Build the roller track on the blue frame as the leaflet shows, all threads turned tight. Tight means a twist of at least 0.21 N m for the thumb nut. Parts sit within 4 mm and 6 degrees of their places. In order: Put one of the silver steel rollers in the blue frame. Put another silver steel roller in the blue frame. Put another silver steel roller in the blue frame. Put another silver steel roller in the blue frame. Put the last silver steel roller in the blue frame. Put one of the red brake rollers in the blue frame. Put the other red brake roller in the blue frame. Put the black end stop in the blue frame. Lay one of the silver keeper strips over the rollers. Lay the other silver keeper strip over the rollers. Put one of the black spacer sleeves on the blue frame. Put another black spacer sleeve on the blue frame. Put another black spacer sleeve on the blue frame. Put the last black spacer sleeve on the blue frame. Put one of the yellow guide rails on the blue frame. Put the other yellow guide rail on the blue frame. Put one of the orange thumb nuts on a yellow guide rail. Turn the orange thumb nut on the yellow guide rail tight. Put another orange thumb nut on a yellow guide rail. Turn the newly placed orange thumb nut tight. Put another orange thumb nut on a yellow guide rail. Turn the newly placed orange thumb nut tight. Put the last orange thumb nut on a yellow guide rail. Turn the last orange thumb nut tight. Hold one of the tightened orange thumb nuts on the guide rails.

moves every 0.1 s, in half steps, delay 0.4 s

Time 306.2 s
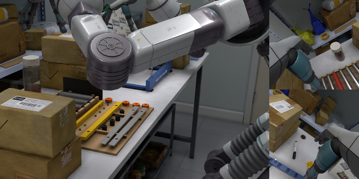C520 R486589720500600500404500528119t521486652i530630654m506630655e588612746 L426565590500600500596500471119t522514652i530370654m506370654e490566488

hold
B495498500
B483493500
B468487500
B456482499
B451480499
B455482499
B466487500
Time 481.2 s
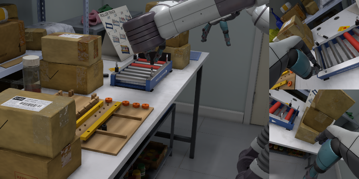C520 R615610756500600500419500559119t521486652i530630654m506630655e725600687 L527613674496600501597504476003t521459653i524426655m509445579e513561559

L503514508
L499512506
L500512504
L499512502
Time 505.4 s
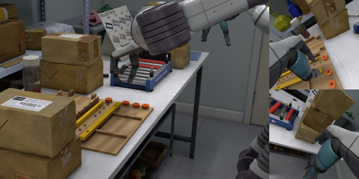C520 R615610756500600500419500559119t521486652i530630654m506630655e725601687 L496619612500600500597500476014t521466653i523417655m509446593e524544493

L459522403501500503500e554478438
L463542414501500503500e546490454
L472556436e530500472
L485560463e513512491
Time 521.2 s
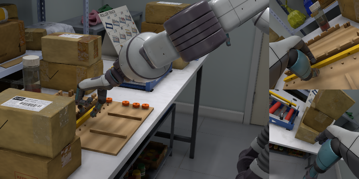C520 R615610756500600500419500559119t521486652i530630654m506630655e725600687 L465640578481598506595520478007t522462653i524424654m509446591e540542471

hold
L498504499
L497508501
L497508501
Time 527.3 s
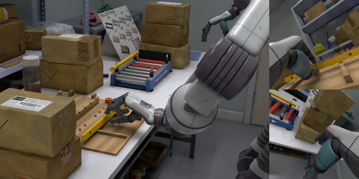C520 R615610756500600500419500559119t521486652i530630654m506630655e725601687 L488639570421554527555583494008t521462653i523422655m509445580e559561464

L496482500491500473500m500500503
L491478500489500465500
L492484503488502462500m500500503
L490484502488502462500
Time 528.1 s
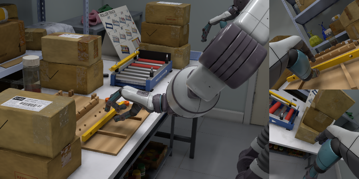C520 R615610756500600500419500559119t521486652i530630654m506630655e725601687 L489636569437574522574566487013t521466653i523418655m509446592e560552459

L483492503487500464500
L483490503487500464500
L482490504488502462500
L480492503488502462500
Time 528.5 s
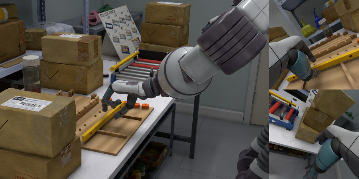C520 R615610756500600500419500559119t521486652i530630654m506630655e725601687 L487635569461591514589541481013t521466653i523418655m509446593e557542457

L480492503489500465500e462474521
L487494503492500476500
hold
hold
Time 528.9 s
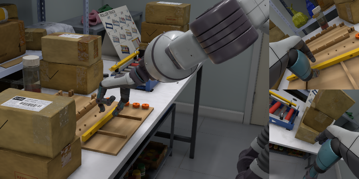C520 R615610756500600500419500559119t521486652i530630654m506630655e725601687 L485634570483598507596519477013t521466653i523418655m509446593e554538458

hold
hold
hold
L496516503500502500500
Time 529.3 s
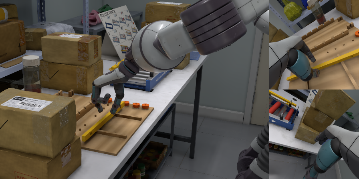C520 R615611756500600500419500559119t521486652i530630654m506630655e725601687 L483633570496600502597504476013t521466653i523418655m509446593e548535461

L493532505498504499500
L494542504498504499500
L495536502500504500500
L500524500
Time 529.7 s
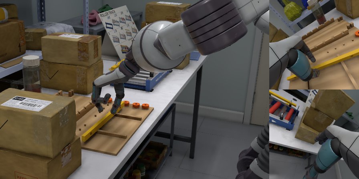C520 R615610756500600500419500559119t521486652i530630654m506630655e725601687 L483633570496600502597504476013t521466653i523418655m509446593e548535461

L503508499
L510494498
L517488493
L522486491
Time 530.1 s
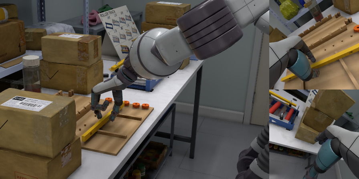C520 R615610756500600500419500559119t521486652i530630654m506630655e725601687 L482640570497600501596503474013t521466653i523418655m509446593e547538463

L522488491
L516492495
L508496497
L496494503
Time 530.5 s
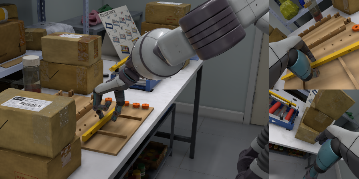C520 R615610756500600500419500559119t521486652i530630654m506630655e725601687 L484639569496600501596504474013t521466653i523418655m509446593e548538462

L488490505
L487492504
hold
hold
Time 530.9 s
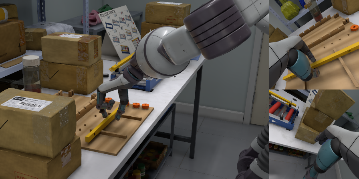C520 R615610756500600500419500559119t521486652i530630654m506630655e725601687 L487638569496600501596504474013t521466653i523418655m509446593e550536460

hold
L496508498
L492516498498498499500
L494520499
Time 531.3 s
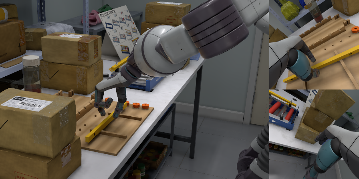C520 R615610756500600500419500559119t521486652i530630654m506630655e725601687 L485637569497600501596504474013t521466653i523418655m509446593e549536461

L498516499e492502507
L500510500
L500504500
hold
hold
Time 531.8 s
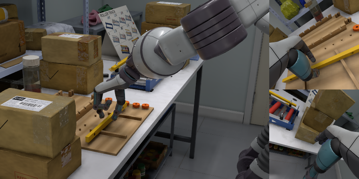C520 R615610756500600500419500559119t521486652i530630654m506630655e725601687 L484639569497600501597503474013t521466653i523418655m509446593e548537462

Lt500499500i500502500
Lt500495500i500505500
hold
Lt500496500i500505500
Lt500496500i500505500
Lt500496500i501505500
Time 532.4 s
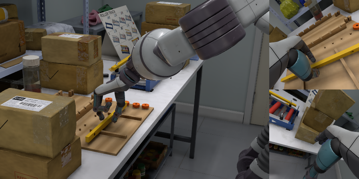C520 R615610756500600500419500559119t521486652i530630654m506630655e725601687 L484640569497600501597503474013t521465653i523419655m509446593e548537462

Lt500496500i501505500
Lt500496500i501505500
Lt500499500i500501500
Lt500498499i500504499
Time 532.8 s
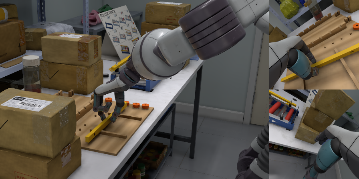C520 R615610756500600500419500559119t521486652i530630654m506630655e725601687 L484640569497600501597503474005t521460653i524424655m509446593e548537462

Lt501494498i501507497m500500497
Lt501491497i502510496m500501496
Li501508497
Lt501491498i501508498m500500496
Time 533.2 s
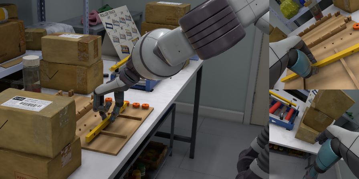C520 R615610756500600500419500559119t521486652i530630654m506630655e725601687 L484640569497600501597503474000t521458653i524428655m509446593e548537462

L500498500501500503500m500500496
L503498499504500511500m500500496
L506500496507500517500m500500496
L512500495508500524500
L512500495510500530500i502509497m500500496
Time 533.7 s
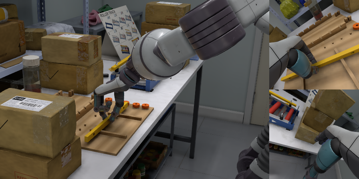C520 R615610756500600500419500559119t521486652i530630654m506630655e725601687 L484640569497600501597503474000t521457653i524429655m509447588e548537462

L513502496512500533500
L513504496514500534500
L514504494513500536500m500499498
L514506494512500538500
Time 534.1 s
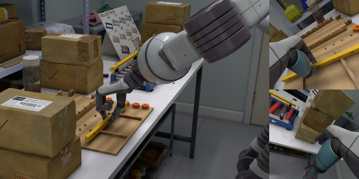C520 R615610756500600500419500559119t521486652i530630654m506630655e725601687 L485640569486599504596514475000t521456653i524429655m509446583e551539460

L514508494512500538500e516528499
L512508495515500537500m500498499
L511508496514500534500
L511510496511500532500
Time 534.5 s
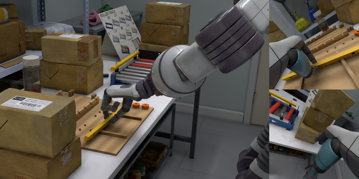C520 R615610756500600500419500559119t521486652i530630654m506630655e725601687 L487640568461591514588541478000t521457653i525429655m509446580e559545457

L508510497510500530500
L506508496508500524500
L503506499506500514500
hold
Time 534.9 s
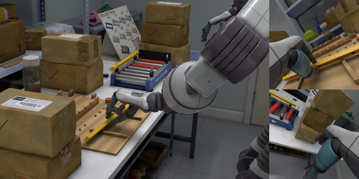C520 R615610756500600500419500559119t521486652i530630654m506630655e725601687 L488641567442579521577561482000t521457653i525429655m509444579e561550457

hold
hold
Lt501496499i500504499
Lt500501500i500501500
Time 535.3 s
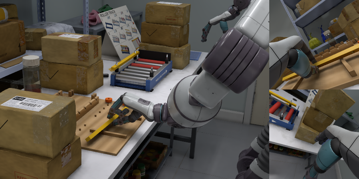C520 R615610756500600500419500559119t521486652i530630654m506630655e725601687 L490641567431567526566574486000t521456653i525429655m509444579e562555459

Li500499500
Lt500501500
Lt500501500i500499500
Lt500501500i500499500
Lt500505500i499495500m500500501
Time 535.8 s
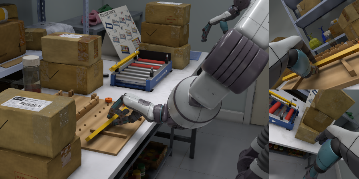C520 R615610756500600500419500559119t521486652i530630654m506630655e725601687 L489641567430567526566574486000t521457653i525428655m509444579e562556459

Lm500501506
Lt500503500m500500507
Lm500503507
L501500498m499500505
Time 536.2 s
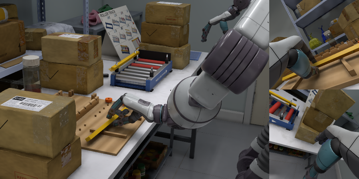C520 R615610756500600500419500559119t521486652i530630654m506630655e725601687 L489641567430567526566574486003t521459653i525427655m509444579e562556459

L504500497m499499504
L508500497m500499504
L511500496t501501500
L513500497m500500502
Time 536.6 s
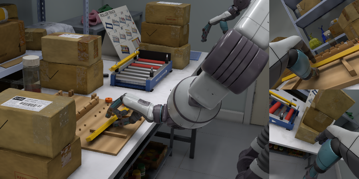C520 R615610756500600500419500559119t521486652i530630654m506630655e725601687 L489641567430567526566574486008t521462653i524422655m509446586e562556459

L513500496m500500502
L513502496m500501502
L513502496
L513500496t499500500
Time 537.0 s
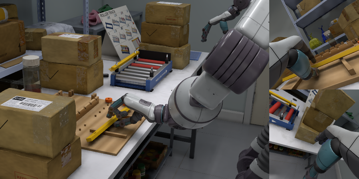C520 R615610756500600500419500559119t521486652i530630654m506630655e725601687 L491641567430567526566574486009t521463653i524422655m509445591e563555459

L513500496
L513500496
L511500496
L508500497
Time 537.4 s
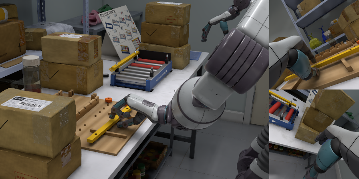C520 R615610756500600500419500559119t521486652i530630654m506630655e725601687 L494642566430567526566574486008t522462653i524422655m509446593e564555458

hold
Lt500499500
hold
hold
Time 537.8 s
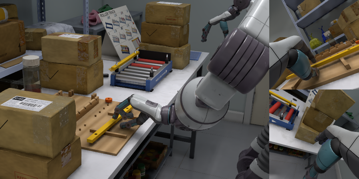C520 R615610756500600500419500559119t521486652i530630654m506630655e725601687 L496641565430567526566574486008t521462653i524422655m509446593e565555457

L497486501495500488500t500503500i499497499
L496472500491500478500e497454483
L493464501489502470500i499497500e497442480
L492472503487502464500e497446483
L488478505486502461500e496452487
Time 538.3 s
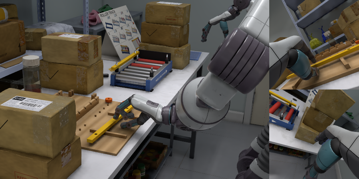C520 R615610756500600500419500559119t521486652i530630654m506630655e725601687 L496642565431567526566574486007t521462653i524422655m509446593e565555457

L483478507485502463500e490458493
L482482509486502461500e482464500
L480486508486502461500
L478488509488500462500
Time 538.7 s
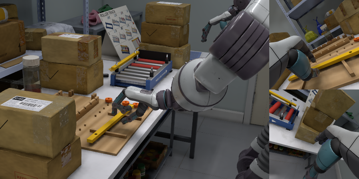C520 R615610756500600500419500559119t521486652i530630654m506630655e725601687 L495636565447583519580556480012t521465653i523419655m509446593e564545453

L473492509488500462500
L470496510486502461500
L471500512487502464500
L482500509491500478500
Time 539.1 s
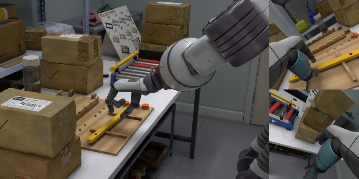C520 R615610756500600500419500559119t521486652i530630654m506630655e725601687 L493634566471595511591531474012t521465653i523419655m509446593e561538453

hold
hold
L501498498500500500500
hold
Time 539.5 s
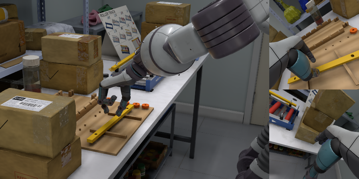C520 R615610756500600500419500559119t521486652i530630654m506630655e725600687 L488633568495600502596505471012t521465653i523419655m509446593e554535457

hold
L500522500500502500500t500501500i500499500
L501540498500504500500
L501546498500504500500
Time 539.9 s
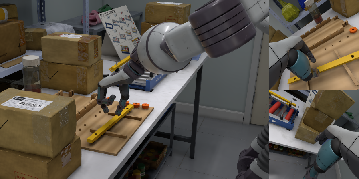C520 R615610756500600500419500559119t521486652i530630654m506630655e725601687 L488633568497600501596504472012t521465653i523419655m509446593e552535458

L499534497t500501500e494508508
L500526500
L497518501
L502514501
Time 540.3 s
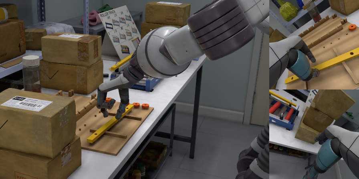C520 R615611756500600500419500559119t521486652i530630654m506630655e725601687 L488638568497600501595503470013t521465653i523418655m509446593e552536459

hold
hold
hold
Lt500497500i500504500
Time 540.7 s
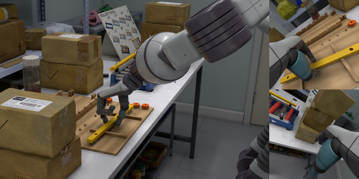C520 R615610756500600500419500559119t521486652i530630654m506630655e725600687 L488643568497600501595503469014t521466653i523418655m509446593e551538460

Lt501495500i501506500
hold
Lt500496500i501506500
Lt500496500i501506500
Lt500498500i500504499
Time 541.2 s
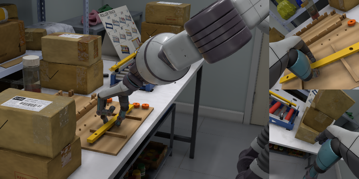C520 R615610756500600500419500559119t521486652i530630654m506630655e725600687 L488643568497600501595504469012t521465653i523420655m509446593e551539460

Lt501495498i501506497m500500497
Lt501491497i501508496m500501496
L500494500i501508497
L500480500t501491498i501508498m500500496
